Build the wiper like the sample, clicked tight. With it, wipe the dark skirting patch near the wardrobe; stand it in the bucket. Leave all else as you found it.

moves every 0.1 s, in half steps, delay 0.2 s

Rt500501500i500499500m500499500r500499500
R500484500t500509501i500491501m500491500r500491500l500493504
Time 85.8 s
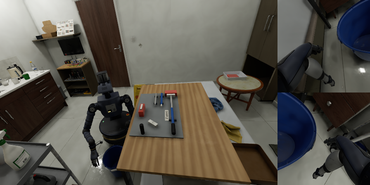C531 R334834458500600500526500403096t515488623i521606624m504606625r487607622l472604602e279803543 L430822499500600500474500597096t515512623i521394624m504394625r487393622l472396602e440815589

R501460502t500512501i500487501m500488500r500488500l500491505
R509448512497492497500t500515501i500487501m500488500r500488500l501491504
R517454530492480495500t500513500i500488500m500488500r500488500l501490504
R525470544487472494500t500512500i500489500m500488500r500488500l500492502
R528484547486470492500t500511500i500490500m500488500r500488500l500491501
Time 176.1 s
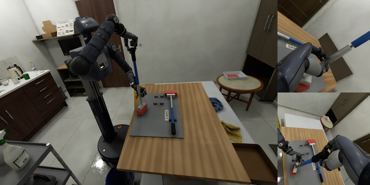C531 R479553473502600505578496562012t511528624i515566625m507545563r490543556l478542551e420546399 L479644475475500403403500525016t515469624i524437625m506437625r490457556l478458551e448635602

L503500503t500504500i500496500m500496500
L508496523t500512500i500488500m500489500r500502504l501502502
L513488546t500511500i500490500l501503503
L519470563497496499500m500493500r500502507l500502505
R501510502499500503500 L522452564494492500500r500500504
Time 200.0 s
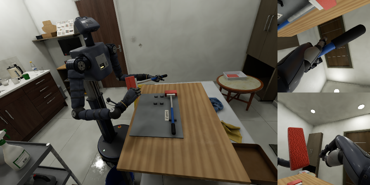C531 R479614438556526579546411497000t510547621i520543623m506544569r490541562l478540556e370635425 L536625525581441494452429552000t564403578i522461561m506461553r488463547l472460561e423645586

R473484472482490475500t505465503i499537503m500500504l501499503 L500498500497500503500
R482490492466484453500t505468502i499535502m500500503r500500502l500500502e541498491
R489490504458480443500t501484500i497519500r500500502l500500502e555496488
R489490506457480441500i497506500e559492487
R488490507457480441500i498501499r500499501e556488486 L500500500
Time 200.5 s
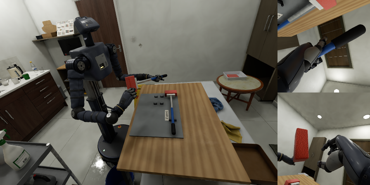C531 R473613432556527578523404516033t514514624i518580626m506544574r490541564l479539559e375634423 L536625525581442494453429552000t564403578i522461561m506461553r488463547l472460561e423645587

R487490505457478441500t501500500i499499499e553484482
R487492505458478443500e550482479
R487492505460480442500e544480480
R487492505460480442500
R487490505457480441500e527472469
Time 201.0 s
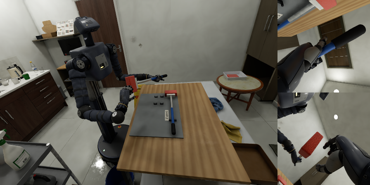C531 R470610434556527578467420551037t515511624i515582625m506544574r490540566l479539560e388630419 L536625525581442494453429552000t564403578i522461561m506461553r488463547l472460561e423645587

R487490505457480441500e507458450
R486490503457480441500e493448441
R486490503458480443500e492450450
R487490505458480443500e490456457
R488490507459478441500e493468469
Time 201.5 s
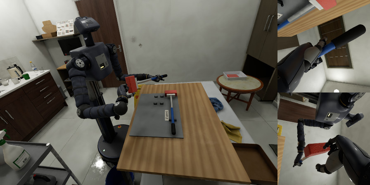C531 R466608435556527578426474562037t515511624i515582625m506544574r490540566l479539560e390619407 L536625525581442494453429552000t564403578i522461561m506461553r488463547l472460561e423645587

R489492504460480444500e488472474
R491492503468484454500e485472476
R492494501477490468500e486480484
R494498502488494485500e493492494
R498500501
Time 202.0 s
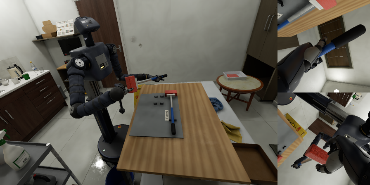C531 R463606436556527578418532548037t515511624i515582625m506544574r490540566l479539560e387612400 L536625525581442494453429552000t564403578i522461561m506461553r488463547l472460561e423645587

R500500500500500500500
hold
hold
R497502514501504504500
R495506532502508506500
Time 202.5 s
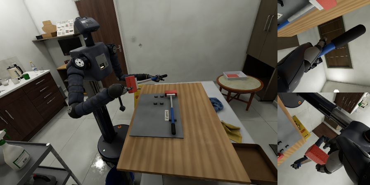C531 R463606436556527578419537545037t515511624i515582625m506544574r490540566l479539560e386612400 L536625525581442494453429552000t564403578i522461561m506461553r488463547l472460561e423645587

R493504550503510508500
R494500558503512508500
R507504559504510505500
R520510554503506503500t500505500i500496500
R523512540i500495500 L500500500
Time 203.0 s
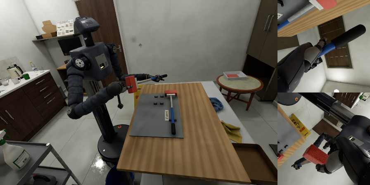C531 R462607447561529574421532553037t515511624i515582625m506544574r490540566l479539560e383616403 L536625525581442494453429552000t564403578i522461561m506461553r488463547l472460561e423645587

R520508527t500505500i500495500
R511504513t500504500i500495500
Ri500495500
Rt500498500i500495500
R501500502503502503500t500498500i500495500
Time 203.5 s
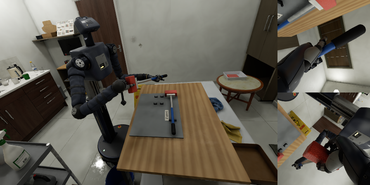C531 R467609454562529573421530554029t515516624i515576625m506544574r490540566l479539560e387618405 L536626525581442494453429552000t564403578i522461561m506461553r488463547l472460561e423645587

R501500502518510521500t500508499i500493499
R501500502534516541500t502525495i503478494m500500498r500501498l500500498
R501500502542520551500t504539488i505465486m500500497r500500497e482512509
R500500500543520552500t504541486i506462483m500500497l501500497
R500502500545520552500t504542485i505460482m500500497r500500497
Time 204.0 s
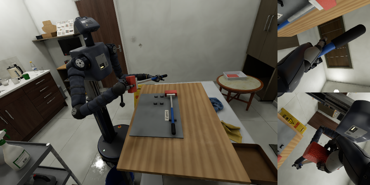C531 R467609455562528573423505563025t515518624i516571625m506544573r490540565l479539559e385620407 L536625525581442494453429552000t564403578i522461561m506461553r488463547l472460561e423645587

R500500500545522552500m500500497r500500497l501501497
R501500502543522552500m500500497r500500497
R501500502544520550500i505460482m500500497r500500497l500500498e460514513 L498500501497502503500
R501500502544520550500t506541485m500500497r500500497l500500498
R500500500542520551500
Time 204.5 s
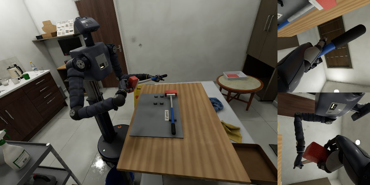C531 R467609455562529573448445565024t514519624i517571625m506544568r491540560l479540555e377625411 L536625525581442494453429552000t564403578i522461561m506461553r488463547l472460561e423645587

R500500500542522551500m500500497r499501498l500501498e451520529 L499498498
R498502501541520547500e454524536
R499502503526512531500
R501500502m500501499r500502499l500501499
hold
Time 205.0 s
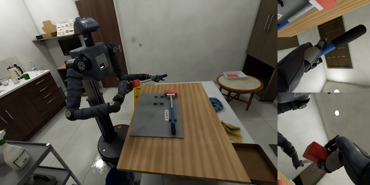C531 R467609454561528574491410542024t514519624i516571625m506544563r490541557l479540552e365629417 L536625525581442494453429552000t564403578i522461561m506461553r488463547l472460561e423645587

hold
R500500500516510520500e483518528
R498500501534518541500
R497500503541520549500e452512537
R499500503541518549500e452506531
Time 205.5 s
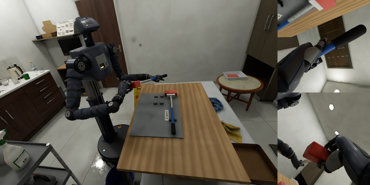C531 R467609454562529573499407537024t514519624i516571625m506545563r490542556l478541551e364630419 L536626525581442494453429552000t564403578i522461561m506461553r488463547l472460561e423645587

R500502500541520549500
R502502499541520549500
R500500500541520549500
R500500500541520549500e456464478
R499500503541520549500
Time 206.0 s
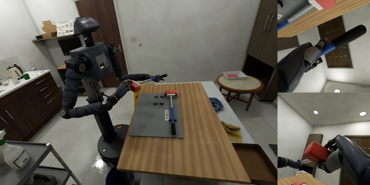C531 R467609455562528573549413492024t515519624i516571625m506545563r490542556l478541551e348628424 L536626525581441493452429552000t564403579i522461561m506461553r488463547l472459561e423645587

R501500502541520549500
R503500501541518549500t506541484
R502502499538518546500
R499502498524512530500e513426438
R500500500509506512500
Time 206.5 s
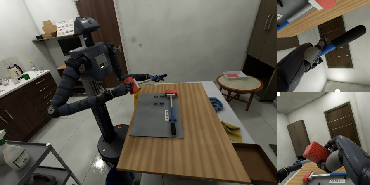C531 R467609455561528574576453455024t516519624i516571625m506545563r490542556l478541551e344609406 L536625525580441493453429552000t564403579i522461561m506461553r488463547l472460561e423645587

hold
hold
Rt502532491i504469489
Rt500511498i501489498
Rt500499500i501501500
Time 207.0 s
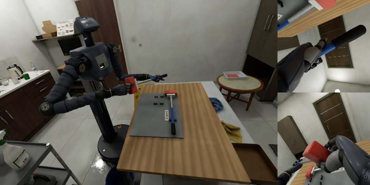C531 R467609455562529573578464449024t517519624i515571625m506545563r490542556l478541551e345604402 L536625525581441493453429552000t564403579i522461561m506461553r488463547l472459561e423645587

Rt500498500i501502500
Rt500497500i501502500
Rt499496500i500503500
Rt499491500i500511500m500500502r500500503l500500503
Rt499494500i500509500m500499508r500499504l500499503
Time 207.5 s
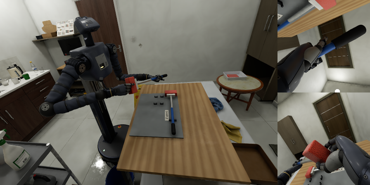C531 R467609455562529573578464449029t517516624i515575625m506545563r490542556l478541551e345604402 L536625525581441493453429552000t564403579i522461561m506461553r488463547l472460561e423645587

Rt499497500i500505500m500499507r500498507l501498506
Rt499500500m500498509
Rm500500506r500499505l500500503
Rm500501507r500500502l500500502
R497500499m500501505r500500502
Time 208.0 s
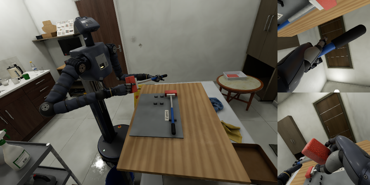C531 R467609455562529573578463449039t515509624i515584626m506543573r490540564l479539557e345604402 L536625525581442494453429553000t564403578i522461561m506461553r488463547l472460561e424645587

R490496489t500501500m500501504
R482490479499498498500l500500501
R475486473495496493500m500500498
R474488469488494485500m500499496
R478492476473488467500
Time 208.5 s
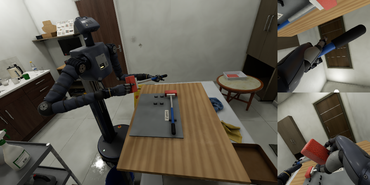C531 R464608452562529573578462450039t515510624i515584626m506544579r490540566l478539559e339604405 L536625525581442494453429553000t564403578i522461561m506461553r488463547l472460561e424645587

R486494484459482453500m500500498
R493498492451478443500
R499500498443474434500e575600583
R501500502439470427500
R500498500436468426500
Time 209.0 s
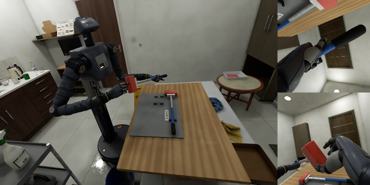C531 R460606447562529573560423479038t515510624i515584626m506544574r490540566l478539560e343630431 L536625525581442494453429553000t564403578i522461561m506461553r488463547l472460561e424645588

R498498501436468426500e596522484
R498500501436470426500
R498500501435470424500
R499498503434468424500e582484457
R499500503434468426500e568470443
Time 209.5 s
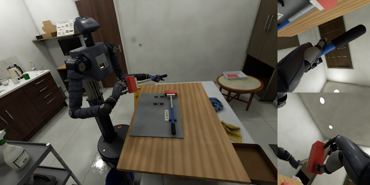C531 R460606446563528573494409540038t515510624i515584626m506544574r490540566l478539560e369637429 L536625525581442494454429553000t564403578i522461561m506461553r488463547l472460561e424645588

R498500501436470426500
R497500499436470426500e546462447
R500498500434470426500e523442430
R500498500434470426500e507434427
R498500501436470426500
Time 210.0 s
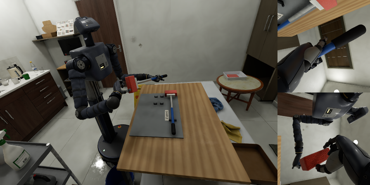C531 R460606447562528573432472568038t515510624i515584626m506544574r490540566l478539560e382627413 L536626525581442494453429553000t564403578i522461561m506461553r488463547l472460561e424645588

R498500501447474437500e505468466
R500498500472486465500
R500498500492496490500
hold
hold
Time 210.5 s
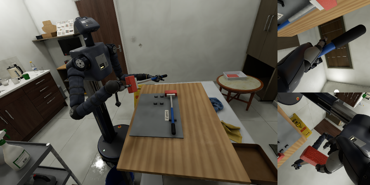C531 R460606447562529573422536551038t515510624i515584626m506544574r490540566l478539560e384619405 L536626525581442494453429553000t564403578i522461561m506461553r488463547l472460561e424645588

hold
hold
R499498503
R497498503
hold
hold
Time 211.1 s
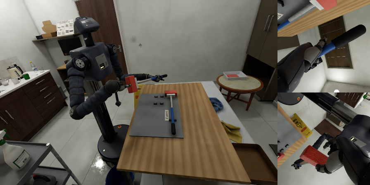C531 R460606447562529573422536551038t515510624i515584626m506544574r490540566l478539560e384619406 L536625525581442494453429553000t564403578i522461561m506461553r488463547l472460561e424645588

R500500500
hold
R505502507
R513506517503502503500
R520508527
R525512533t500502500i500498500
R524510530t500505500i500495500
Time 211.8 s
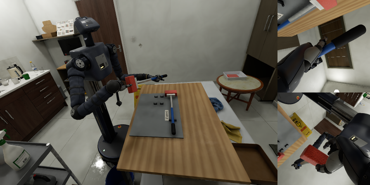C531 R462607450562528573422534552038t515510624i515584626m506544574r490540566l478539560e386620407 L536625525581442494453429553000t564403578i522461561m506461553r488463547l472460561e424645588

R519508523
R509504512t500504500i500495500
R501502504t500504500i500495500
Rt500499500i500495500
R500500500501502502500i500494500
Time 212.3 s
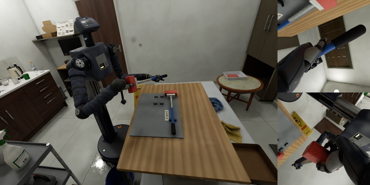C531 R466609455562528573422534552030t515515624i515577626m506544574r490540566l478539560e389622409 L536626525581442494453429553000t564403578i522461561m506461553r488463547l472460561e424645588

R501500502514506516500i500495500
R501500502530514536500i500494500
R500500500539518547500t500509499i500492498
R500500500541520549500t502525495i503478493m500500497r500500497l501500498
R501500502541520549500t503540489i505465485e473514514
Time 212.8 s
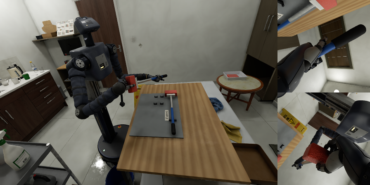C531 R466609455562529573423506563028t515514624i515570626m506544574r490540566l478539560e388624411 L536626525581442494454429553000t564403578i522461561m506461553r488463547l472460561e424645588

R501500502541520549500t504543486i506462483m500500497r500500497l501500497
R500500500541520549500t504543485i505461481m500500497r500500497
R498500501543520548500m500500497r500500497l500500498
R500500500543520548500t506542485m500500497r500500497l500500498
R500500500541520547500m500500497r500500497l500500498e457514516
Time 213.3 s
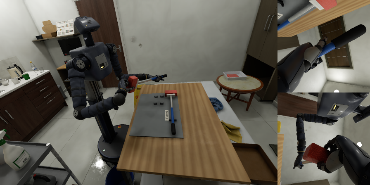C531 R466609455562529573445449566024t514517624i516570625m506544569r490540561l479539556e380628416 L536626525581442494453429553000t564403578i522461561m506461553r488463547l472460561e424645587

R499500503541518547500
R499500503541518549500m500500497r500501497l500501498
R500500500541520549500e447508518
R500500500541520549500
R498500501541520549500i506461482m500501498r499501499l500501498
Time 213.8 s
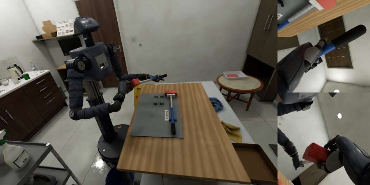C531 R467609455562529573489411545025t515517624i516570625m506544565r491541557l479540553e368632420 L536626525581442494453429552000t564403578i522461561m506461553r488463547l472459561e424645587

R498500501541520549500
R501500502541520549500e447500524
R500500500541520549500r500502499
R500500500541520547500
R500502500541520547500
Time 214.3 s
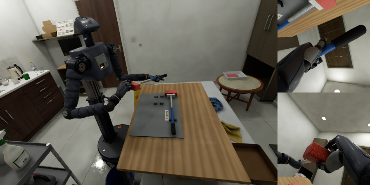C531 R467609455561529573537407506025t516517624i514570625m506545563r490542556l478541551e353631425 L536625525581441493453429552000t564403579i522461561m506461553r488463547l472459561e423645587

R498502501541520549500e454466481
R498500501541520549500
R500498500541520549500
R502500499541520549500
R502502499527514533500
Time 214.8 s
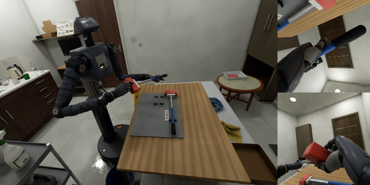C531 R466609455562529573570438466025t516517624i514570625m506545563r490543556l478541551e343619416 L536625525580441493453429552000t564403579i522461561m506461553r488463547l472459561e423645587

R499500498511506513500t502541485
R500500500
hold
Rt501536489i506465486 Ll500499497
Rt500516497i502484496
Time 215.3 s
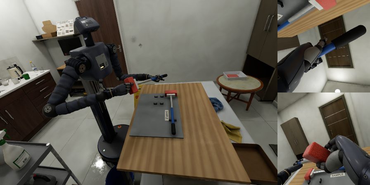C531 R467609455562529573576454454025t516518624i514570625m506545563r490543556l478541551e343611408 L536625525580441493453429552000t564403579i522461561m506461553r488463547l472459561e423645587

Rt500499500i499500500
Rt500498500i499501500
Rt500497500i500502500
Rt500497500i500503500
Rt500493500i500510500m500499504r500498504l500500502
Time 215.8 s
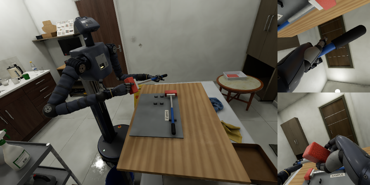C531 R467609455562529573576453454029t516515624i514573626m506545563r490543556l478541551e343611408 L536626525581441493453429552000t564403579i522461561m506461553r488463547l472460560e423645587

Rt499496500i500510500m500499506l500499503
Ri501507500m500499504r500498507l501498506
Rt499501500i501501500m500500508l500499503
Rm500500508r500500503l500500502
Rm500500508r500500502l500500502
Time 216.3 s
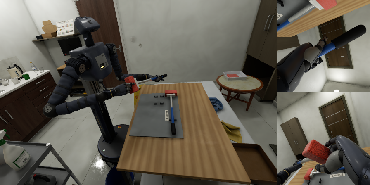C531 R467609455562529573576453454039t515510624i515583626m506543569r490541563l478540556e343611408 L536625525581442494453429553000t564403579i522461561m506461553r488463547l472460560e424645587

Rr500500502 L500498500497500503500
R493496492r500500502
R482492481l501500502
R475488473496498495500m500500498 L498500501
R472486470489496487500
